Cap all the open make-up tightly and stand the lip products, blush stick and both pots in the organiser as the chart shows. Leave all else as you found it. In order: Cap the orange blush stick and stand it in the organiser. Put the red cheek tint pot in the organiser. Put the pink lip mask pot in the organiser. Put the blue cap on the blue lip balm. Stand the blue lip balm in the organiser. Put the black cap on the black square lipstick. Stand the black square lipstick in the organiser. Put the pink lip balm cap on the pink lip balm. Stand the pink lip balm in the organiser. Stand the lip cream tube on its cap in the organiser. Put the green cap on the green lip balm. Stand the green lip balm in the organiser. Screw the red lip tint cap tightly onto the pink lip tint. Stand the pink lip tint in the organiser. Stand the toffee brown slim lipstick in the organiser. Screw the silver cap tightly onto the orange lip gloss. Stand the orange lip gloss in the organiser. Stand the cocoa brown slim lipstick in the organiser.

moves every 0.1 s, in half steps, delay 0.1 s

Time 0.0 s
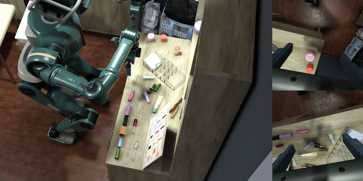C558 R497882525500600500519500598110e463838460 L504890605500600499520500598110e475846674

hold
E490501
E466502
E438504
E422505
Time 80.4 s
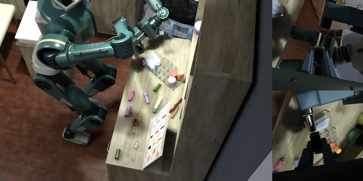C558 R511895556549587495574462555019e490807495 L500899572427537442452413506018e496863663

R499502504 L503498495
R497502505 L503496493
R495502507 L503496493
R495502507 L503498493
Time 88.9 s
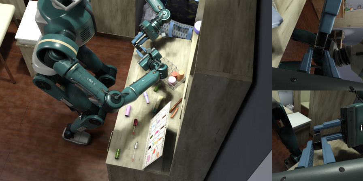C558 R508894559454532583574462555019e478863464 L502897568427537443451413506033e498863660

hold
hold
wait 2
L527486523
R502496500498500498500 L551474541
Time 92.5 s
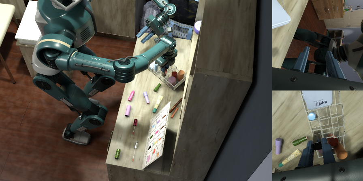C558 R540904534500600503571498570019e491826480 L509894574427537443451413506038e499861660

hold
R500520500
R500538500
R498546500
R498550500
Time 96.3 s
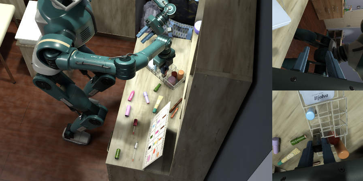C558 R540908533509599492572499569019e492825483 L509894574427537443451413506038e499861660

R500530500
R500528500
R500518500
R500510500
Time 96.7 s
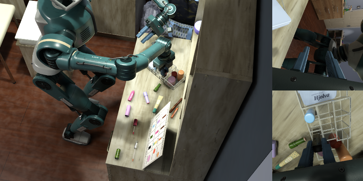C558 R540912534509599492572499569019e492828483 L509894574427537443451413506038e499861660

hold
hold
R500508500502500500513
hold
hold
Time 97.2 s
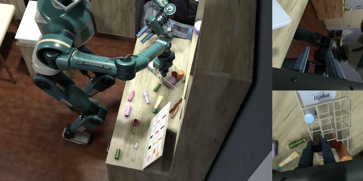C558 R540912534509599492572499569020e492828483 L509894574427537443451413506038e499861660

hold
hold
hold
R498464498502510500500e495470495
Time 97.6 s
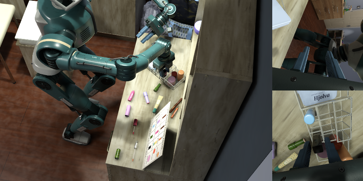C558 R540913534509599493572498569032e492828483 L509894574427537443451413506038e499861660

R495432495502528500504
R485430485506560497500
R470450473509590496500
R462466461511604496500
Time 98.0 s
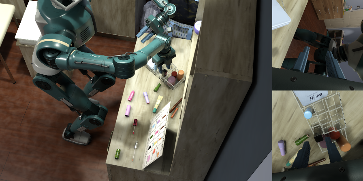C558 R538901531509599493590495543036e489819478 L509894574427537442451413506038e499861660

R457478455512606498500
R454490454512606498500e469470453
R452498452510608498500
R452500454508608498500
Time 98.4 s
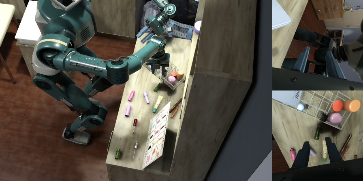C558 R528897522507600495594492466036e482812467 L509894574427537442451413506038e499861660

R452504452508608498500
R454508452508608498500
R452512452508608498500
R452514454508608498500e462508452
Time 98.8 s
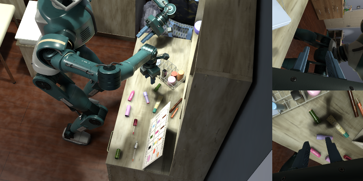C558 R518898511505600497539495408036e474810457 L509894574427537442451413506038e499861660

R454516454506608499500e459518447 L500502492501498496497
R454520454506608501500e459532447 L504510448508494476500
R454522454506606501500e456534450 L509518400516490456500
R456526453504608501500e454540450 L513528375520488447500
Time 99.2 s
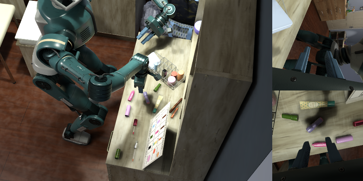C558 R509901503504600498471499404036e468814449 L509895570431543442445416503035e500860659

R457530455504608501500 L514536373520488445500
R459534459504608501500e456542464 L516542375522490443500
R462542463504608501500e454546464 L517544377522490443500
R470550469502608502500 L517544379522490445500
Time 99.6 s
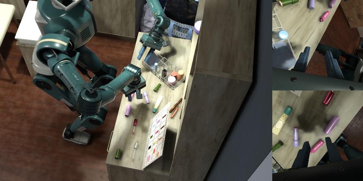C558 R499909492502600499407501464036e455825437 L512903539464577448415450485035e512855637

R477552478502600502500e479550486 L518544382524490446500
R488534488502562502500e486534491 L517542397523490451500
R495512495500522502500e495514497 L514540414520492457500
L511530439514494469500
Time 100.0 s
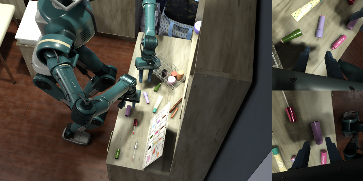C558 R494917488500600500402500521036e452831435 L515913516498592461405486473035e516849608

R500500502500500500500 L507520464508496480500
L507506484504498489500
R500498500
L502500500
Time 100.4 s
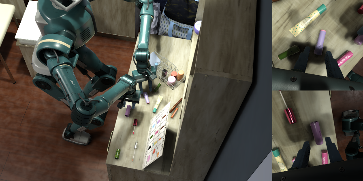C558 R494917488500600500402500521036e452832435 L517916509510594467404500471035e515849600

hold
hold
hold
R500512502500498500500 L495504495500504502500
R498522502500496500500 L492508489502506502500
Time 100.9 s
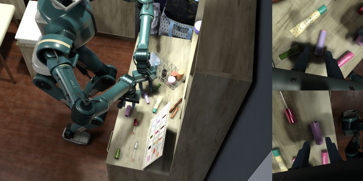C558 R494918489500600500402500521036e452832435 L516916508510594467404500472035e515849600

R498528502 L494516491e495502487
R500528502500498500500 L500526498500502500500e497506493
R500530502 L502530500
R498528500 L500528500
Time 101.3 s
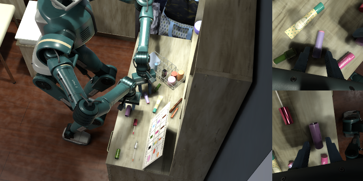C558 R494923489500600500402500519036e454834435 L516921507509594467403500474035e514850598

R500516498 L498516500
hold
hold
hold
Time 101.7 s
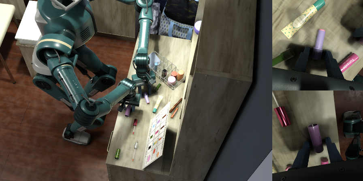C558 R494926489500600500402500519036e454835436 L516923507509594467403500474035e513852598

R500502500500500500464 L502500500500500500465
hold
hold
hold
hold
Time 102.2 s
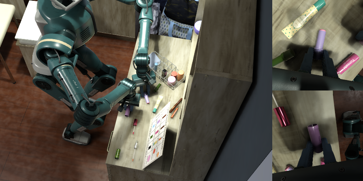C558 R494926489500600500402500519020e454835436 L516923507509594467403500474019e513852598

hold
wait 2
R503472506499484496500 L487472507496500501500
R509446515496466491500 L473446519491502504500
R517446533493440483500 L460452548479504508500
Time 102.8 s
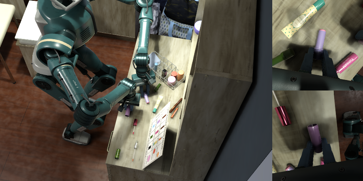C558 R495924489501600500401501515019e454834436 L515921508508594466403499474019e514851599

R523464546488416480500e530476517 L452476577470504512500
R527474554484404479500e544474528 L455492594466504515500
R527478556479404478500 L465500603466506515500
R525480556475406478500 L474504607466506515500
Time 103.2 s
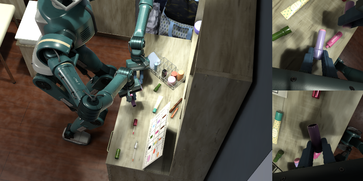C558 R500914500518598496414514450019e462828441 L505914525500584446403486479019e514853632

R525480556472410481500e553476545 L482506607468506514500
R524480548470422483500e553468551 L490506596472506512500
R521484543473432485500 L496506582474504511500
R520486539473438487500 L498506576476504511500
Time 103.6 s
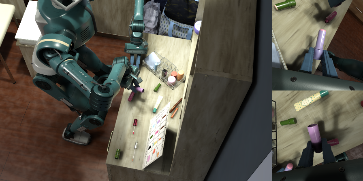C558 R505910511535593493463507407019e473823451 L502915547490569428404473488019e502853660

R520488539471440487500 L504506575478504510500e428522579
R518486539469440488500 L508506574477504508500e418538571
R518486541465438486500e539468566 L511506579476506511500
R522484549457430486500e543460583 L525504585472508512500
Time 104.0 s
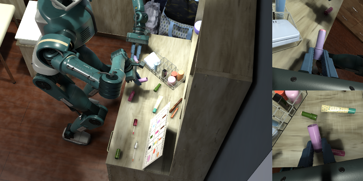C558 R508908518546589492503490401019e479819459 L503916561485557419406466494019e490857672

R525482554446424486500e542458600 L542498579470506512500
R526480558440422485500e534458614 L556484546471504510500
R526480558438424484500e525458617 L553478512479504506500
R525480556434428486500e514460624 L530486496489502504500
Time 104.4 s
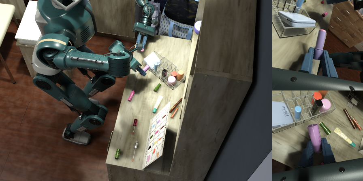C558 R514903531562578489554448434019e488808486 L513914577477535409410458507019e481863677

R526480558430432487500e505466621
R524480559426434486500e507498590
R524482559424436486500e514532552 L500500500
R523484557420440489500e519552533
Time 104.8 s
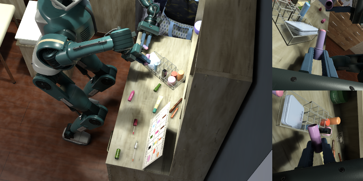C558 R520899544576564487565424502019e491807505 L515913576476532408410457508019e482864676

R521486557423448491500e518556531
R512496553439460491500e514550530
R506506542456474494500e510546529
R501508528473484495500e506534521
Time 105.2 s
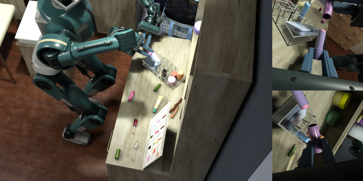C558 R523897555585552486549436559019e494818512 L515913576476532408410457508019e482863676

R499504516485490497500e503520514
R500502508494494499500e501508504
hold
hold
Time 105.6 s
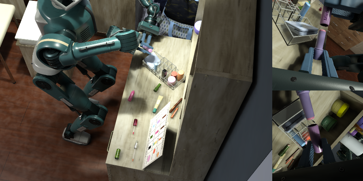C558 R523898559586548486544442568019e494821514 L515913576476532408410457508019e482863676

hold
hold
R500502500498502498500e502508500 L502498498
R500504502495502497500e503516504 L501498496
R499504504e504520499 L501498496
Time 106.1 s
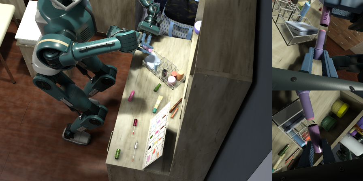C558 R524898558587548485544442569019e494822514 L516913576476532408410457508019e482863676

Re504518491 L500498498
R498504502 L502496498
R499506504 L501496496
R497506507 L501494494
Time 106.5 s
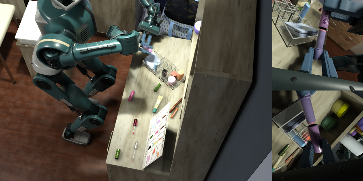C558 R523899559587547485544442569019e495825513 L516912575476532408410457508019e482863675

R497504505 L501494494
R499504504
R499504504
hold
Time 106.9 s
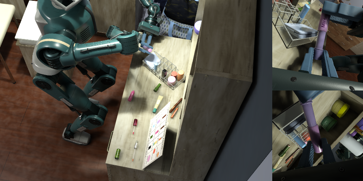C558 R523900560587547484544442569019e495826514 L516912575476533409410457508019e483863675

hold
R496504501 L501496496
R495504497
R495504497 L502498498
R498502500
R503502504
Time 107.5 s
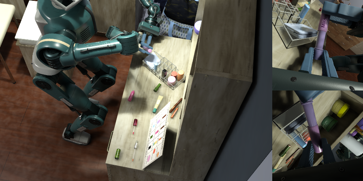C558 R523900559587547484543442569019e495826514 L516912575476533409410457508019e483863675

R507500505
hold
hold
R496500501
